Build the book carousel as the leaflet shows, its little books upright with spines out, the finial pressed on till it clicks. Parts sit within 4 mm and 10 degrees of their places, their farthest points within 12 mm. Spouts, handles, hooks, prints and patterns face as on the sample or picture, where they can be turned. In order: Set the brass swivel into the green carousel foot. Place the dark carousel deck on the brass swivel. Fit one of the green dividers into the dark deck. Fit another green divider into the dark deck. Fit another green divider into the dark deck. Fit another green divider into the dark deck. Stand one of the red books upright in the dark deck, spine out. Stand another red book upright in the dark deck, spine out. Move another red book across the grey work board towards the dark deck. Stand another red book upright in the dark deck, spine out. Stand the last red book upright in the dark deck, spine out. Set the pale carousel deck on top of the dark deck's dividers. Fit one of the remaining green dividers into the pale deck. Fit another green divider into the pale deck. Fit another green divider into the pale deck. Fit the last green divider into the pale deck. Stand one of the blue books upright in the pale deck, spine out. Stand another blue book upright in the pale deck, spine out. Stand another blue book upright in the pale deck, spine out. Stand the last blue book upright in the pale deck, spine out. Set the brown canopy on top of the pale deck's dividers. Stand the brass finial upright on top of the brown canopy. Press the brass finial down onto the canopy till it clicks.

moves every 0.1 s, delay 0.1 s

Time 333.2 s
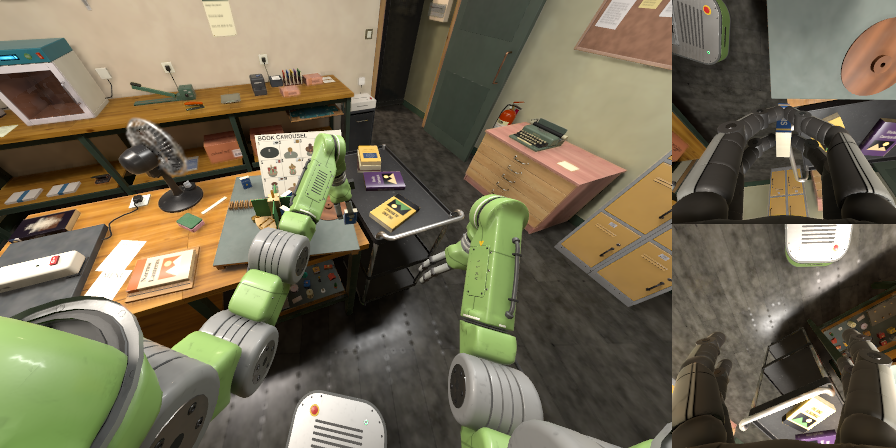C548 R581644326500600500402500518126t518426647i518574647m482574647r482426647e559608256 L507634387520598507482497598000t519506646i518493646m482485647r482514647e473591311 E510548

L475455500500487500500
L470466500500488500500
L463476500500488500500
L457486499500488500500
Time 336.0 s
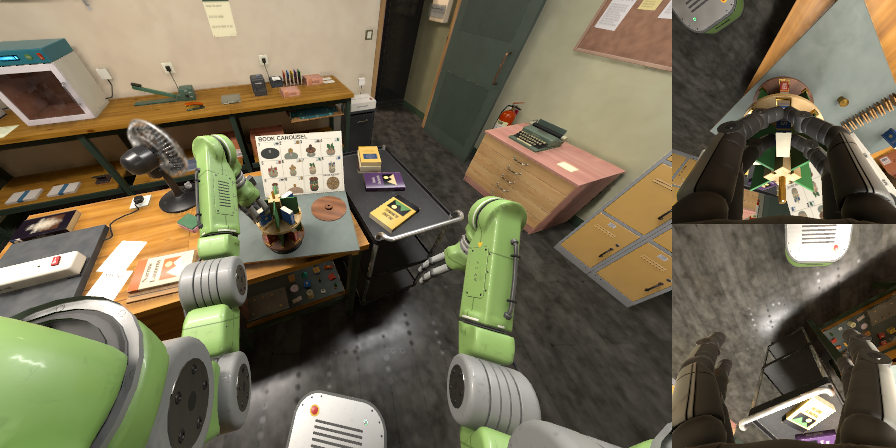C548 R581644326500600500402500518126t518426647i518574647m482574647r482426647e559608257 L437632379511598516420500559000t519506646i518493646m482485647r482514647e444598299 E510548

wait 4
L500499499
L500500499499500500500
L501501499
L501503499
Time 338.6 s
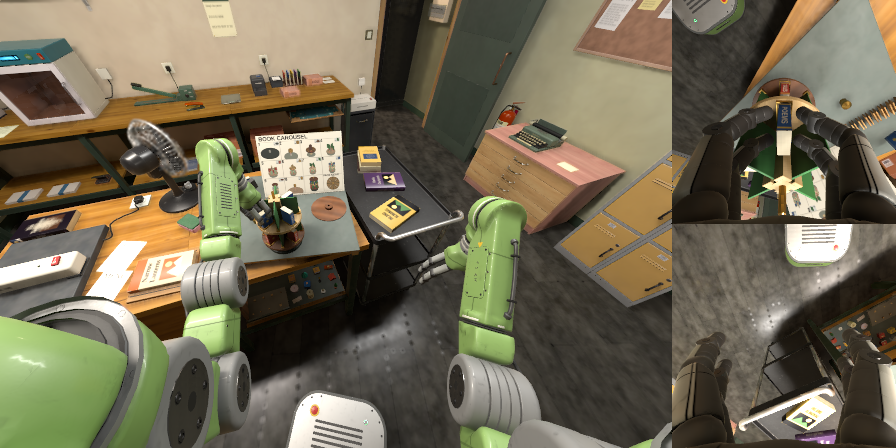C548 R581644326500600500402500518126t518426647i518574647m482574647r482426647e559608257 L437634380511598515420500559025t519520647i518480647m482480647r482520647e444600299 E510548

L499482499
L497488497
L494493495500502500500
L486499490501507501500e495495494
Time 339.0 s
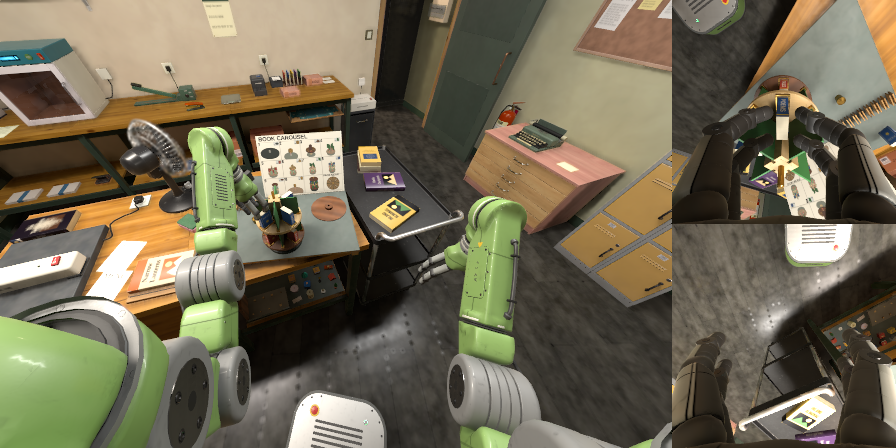C548 R581644326500600500402500518126t518426647i518574647m482574647r482426647e559608257 L435628379511598515420500560024t519519647i518480647m482480647r482520646e443595299 E510548

L477502486502512501500
L468507481502519501500
L463510478503523501500
L465513480503521501500e486507491
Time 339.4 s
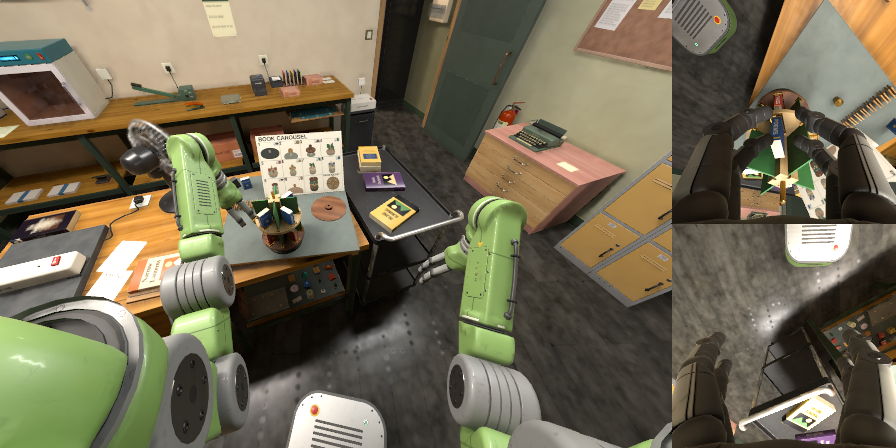C548 R581644326500600500402500518126t518426647i518574647m482574647r482426647e559608257 L423631372514598515438497578024t519519647i518480647m482480647r482520646e438594294 E510548

L471513485502516501500e488508495
L479510489501509501500
L486506492
L493502495
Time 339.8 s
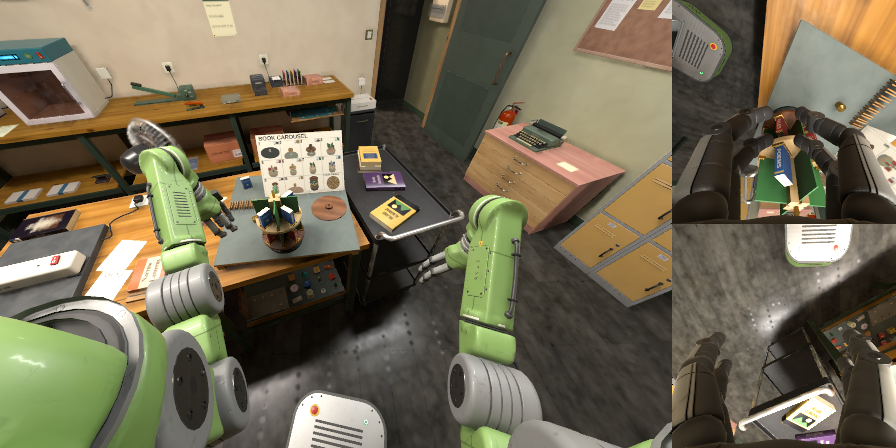C548 R581644326500600500402500518126t518426647i518574647m482574647r482426647e559608257 L413635368515598515451495587024t519519647i518480647m482480647r482520646e435596291 E510548

hold
L501499499
hold
hold
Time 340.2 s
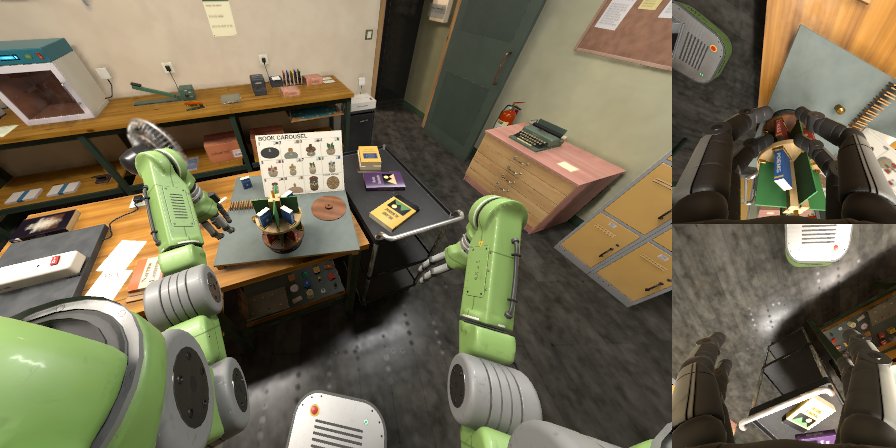C548 R581644326500600500402500518126t518426647i518574647m482574647r482426647e559608257 L412635368515598515451495587024t519519647i518480647m482480647r482520646e434596292 E510548

B504503500
B512508500
B521515500
B529521500
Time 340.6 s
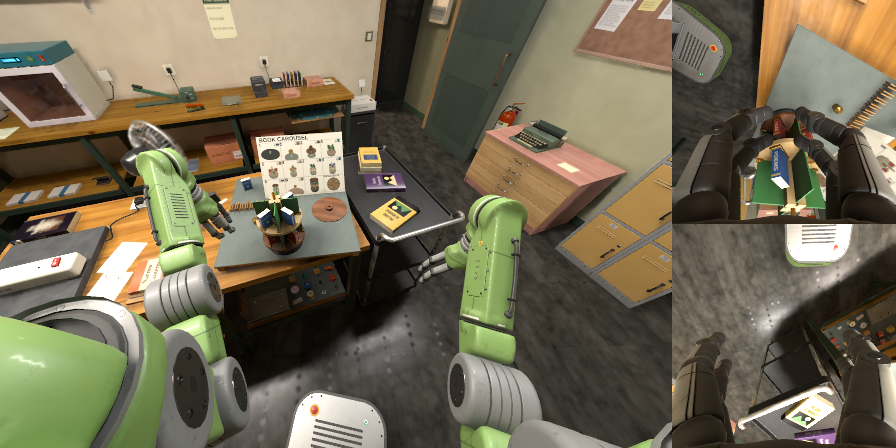C548 R580643327499600500402499518126t518426647i518574647m482574647r482426647e558608260 L412634369515598515450494587024t519519647i518480647m482480647r482520646e433596294 E510548

B536526500
B542530500
B547533500
B551536500
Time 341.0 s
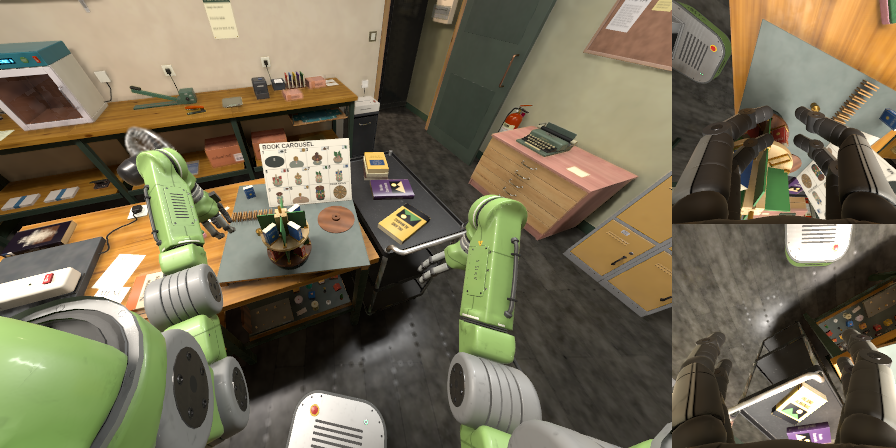C548 R581644326500600500402500518126t518426647i518574647m482574647r482426647e559608257 L412635368515598515450495587024t519519647i518480647m482480647r482520646e435596292 E510548

B553538500
B554539500
B554539500
B553538500
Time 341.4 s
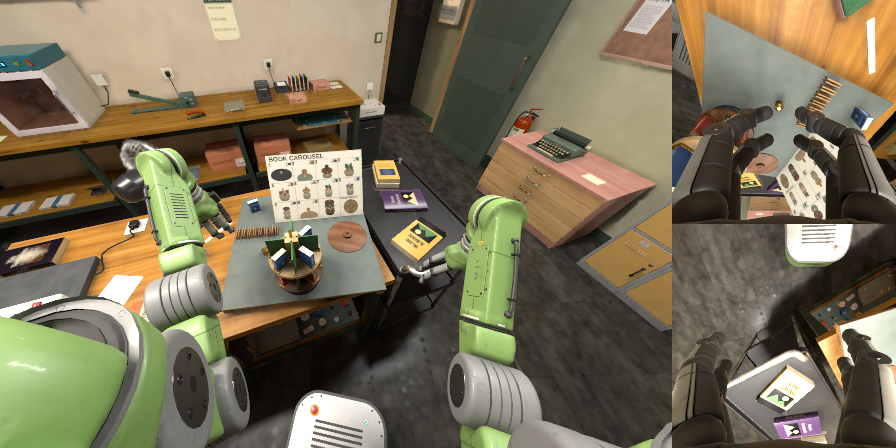C548 R581644326500600500402500518126t518426647i518574647m482574647r482426647e561608254 L412635368515598515451495587024t519519647i518480647m482480647r482520646e436596288 E510548

B550536500
B546532500
L502498496 B540529500
B533524500
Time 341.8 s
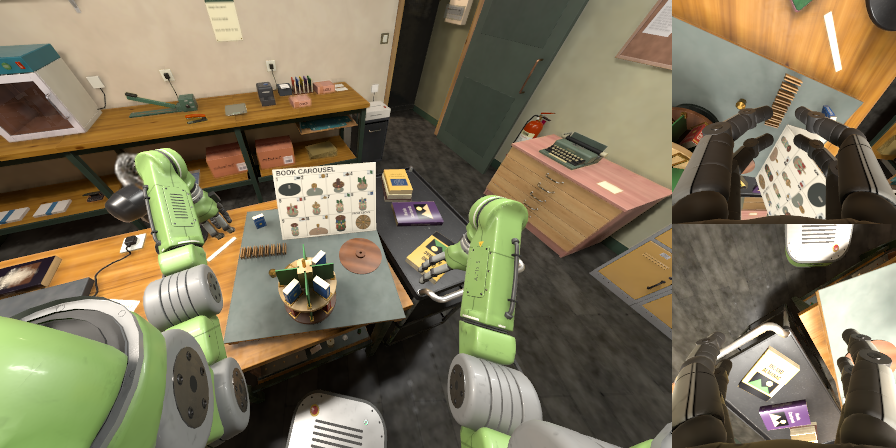C548 R581644325500600499402500518126t518426647i518574647m482574647r482426647e560607255 L413635367515598514451495587024t519519647i518480647m482480647r482520646e435596290 E510548

B526519500
B518513500
B510507500
hold
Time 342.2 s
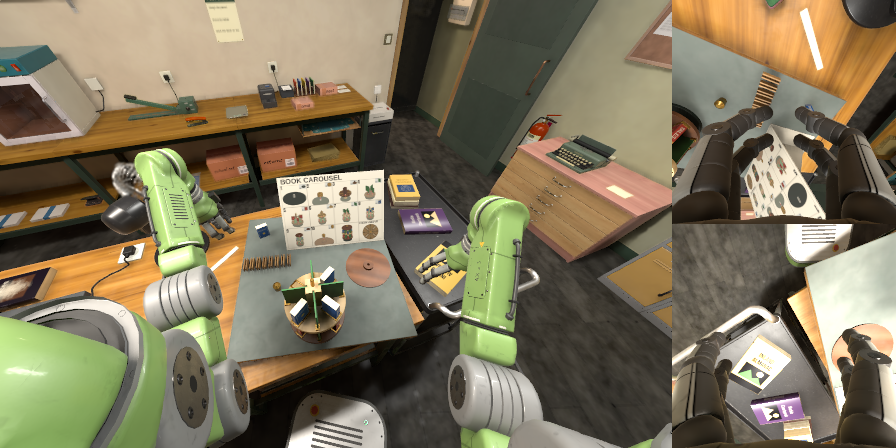C548 R581644325500600500402500518126t518426647i518574647m482574647r482426647e560607255 L413635366515598514451495587024t519519647i518480647m482480647r482520646e436596289 E510548

hold
hold
hold
hold
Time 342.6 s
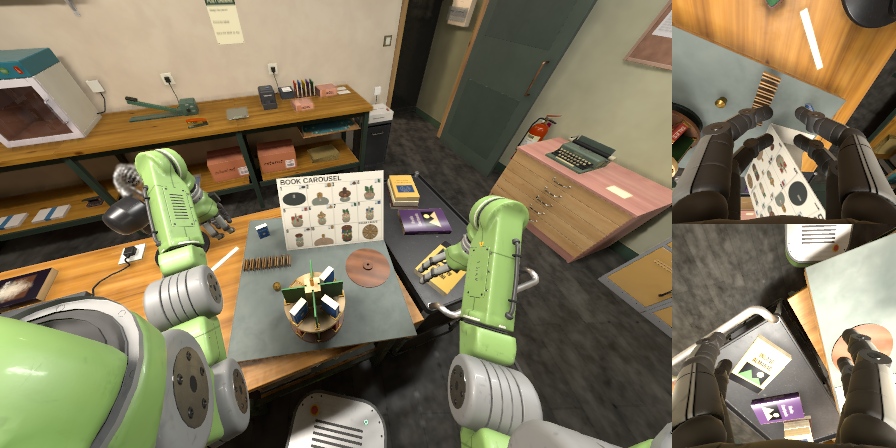C548 R581644326500600500402500518126t518426647i518574647m482574647r482426647e559608258 L412634368515598515450494587024t519519647i518480647m482480647r482520646e434596292 E510548

hold
L502507508t500503500i500498500m500498500r500502500
L505513515
L508520524499500500500t500502500
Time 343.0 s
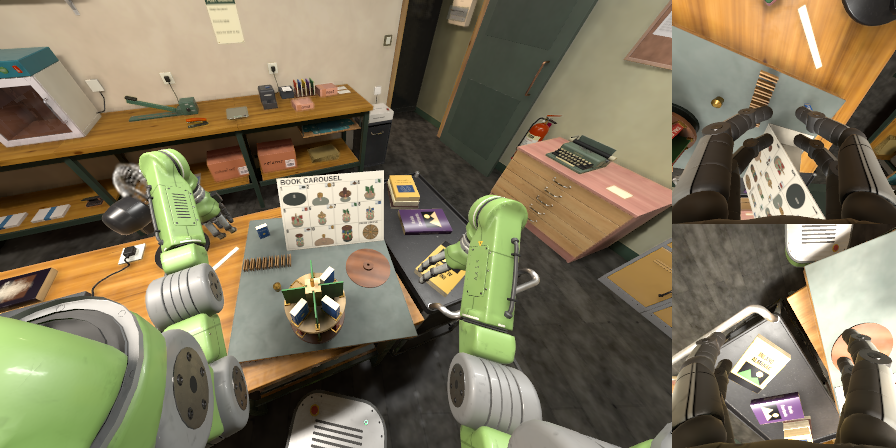C548 R581644326500600500402500518126t518426647i518574647m482574647r482426647e559608257 L413637370515598514451495587026t519521647i518479647m482479647r482521646e435597292 E510548

L511526532
L512531538499500499500
L512533539498500499500
L510532536
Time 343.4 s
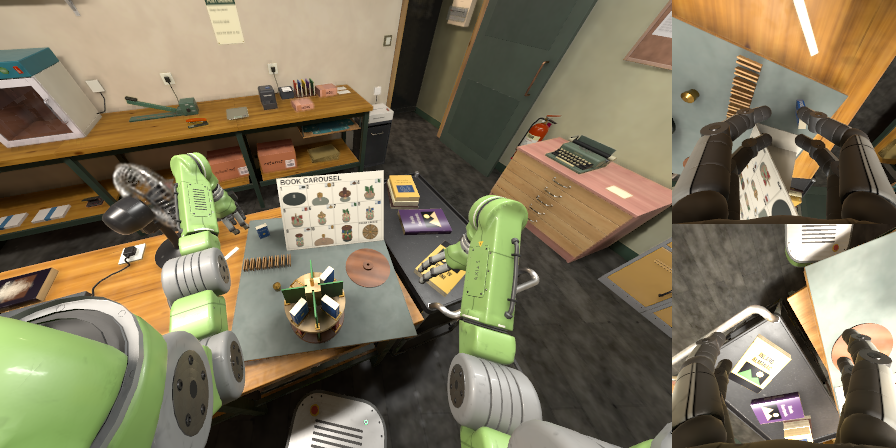C548 R581644326500600500402500518126t518426647i518574647m482574647r482426647e559608257 L417649384517598511451498587028t519522647i518478647m482478647r482522647e434599304 E510548

L509529531500500500500
L507524523500499500500
L505517515
L503513507501500500500
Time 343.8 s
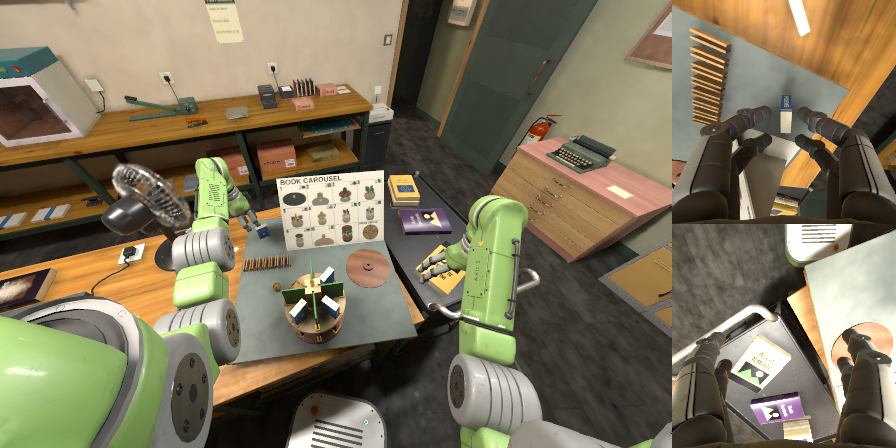C548 R581644326500600500402500518126t518426647i518574647m482574647r482426647e559608256 L421662397517598508450501587028t519522647i518478647m482478647r482522647e433597317 E510548

L501509501
L500504499
hold
L501499499
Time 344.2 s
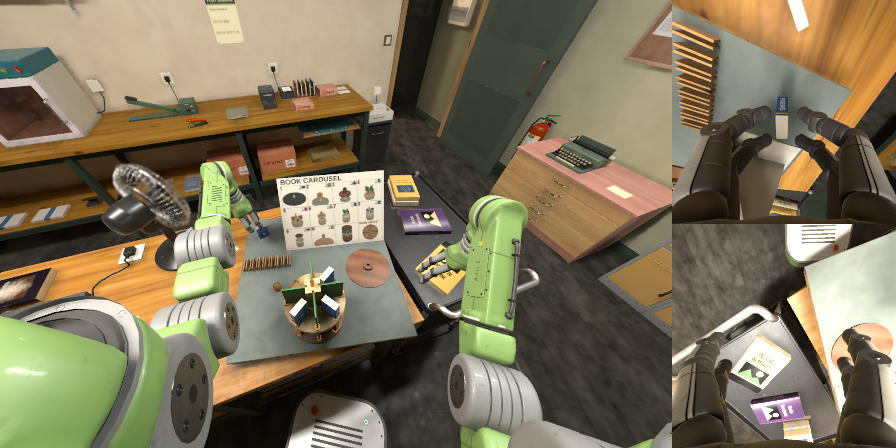C548 R581644326500600500402500518126t518426647i518574647m482574647r482426647e559608256 L421664398517598509451501587028t519522647i518478647m482478647r482522647e433598318 E510548

hold
hold
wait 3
L502498498
hold
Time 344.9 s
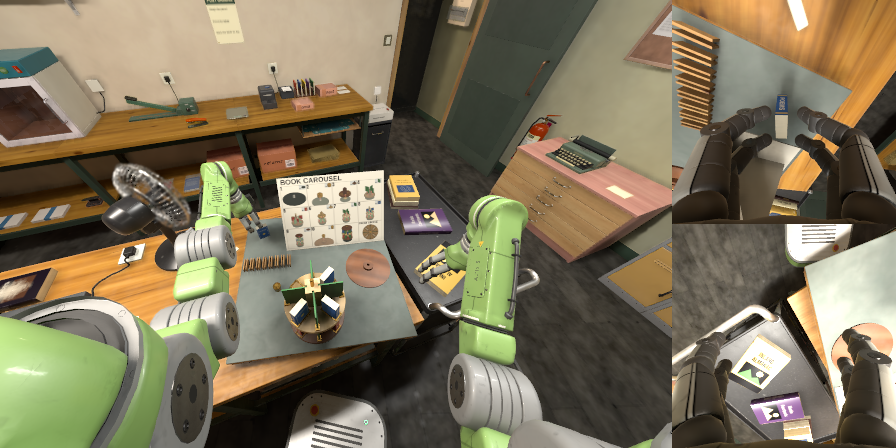C548 R581644326500600500402500518126t518426647i518574647m482574647r482426647e559608256 L421664398517598509451500587028t519522647i518478647m482478647r482522647e433598318 E510548

hold
hold
L501502497
L501506495
L501512496
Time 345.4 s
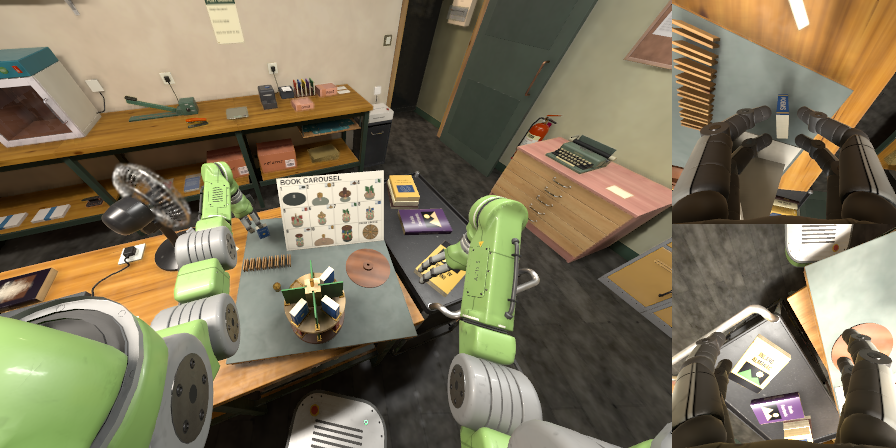C548 R581644326500600500402500518126t518426647i518574647m482574647r482426647e559608256 L421666397517598509451500587028t519522647i518478647m482478647r482522647e433599317 E510548

L501515497
L501514498
L501511498
L501505499501499500500
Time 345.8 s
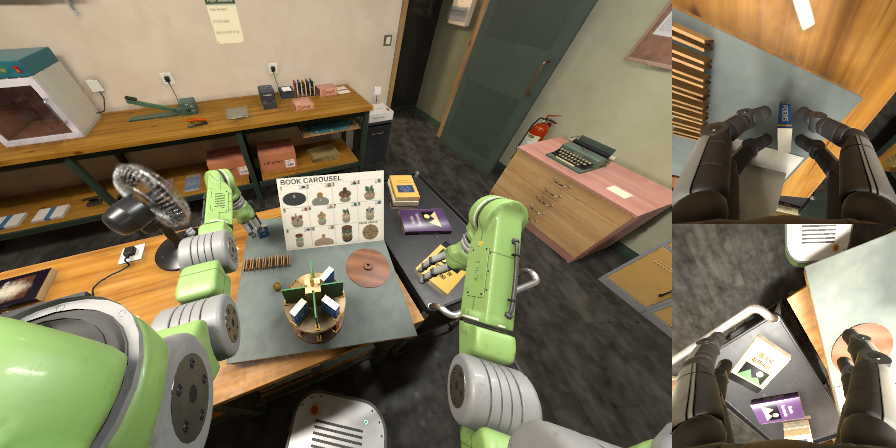C548 R581644326500600500402500518126t518426647i518574647m482574647r482426647e559608256 L421672397517598509451501587028t519522647i518478647m482478647r482522647e433602317 E510548

hold
L500499498
hold
Lt500497500i500503500m500503500r500497500
Lt500495500i500505500m500505500r500495500
